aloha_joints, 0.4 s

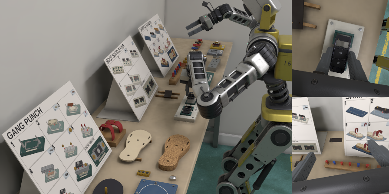R joints 10 83 14 142 66 -63 -140, 422 -265 263, 84 22 -50, 27 -96 3, 110. L joints 48 47 -54 132 -107 88 -18, 335 95 58, 8 -38 -92, -100 -1 -8, 33. Torso joints 389. Base. Camera 77 1832 766, 24 -89 -38, -96 -27 1
[0.844, 0.813, -0.936, 2.299, -1.867, 1.530, -0.306, 0.30, 0.167, 1.442, 0.246, 2.478, 1.155, -1.098, -2.445, 1.00, 0.389, 0.000, 0.000, 0.000]

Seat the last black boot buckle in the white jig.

[0.816, 0.818, -0.954, 2.291, -1.902, 1.505, -0.320, 0.00, 0.167, 1.442, 0.245, 2.478, 1.154, -1.098, -2.445, 1.00, 0.389, 0.000, 0.000, 0.000]
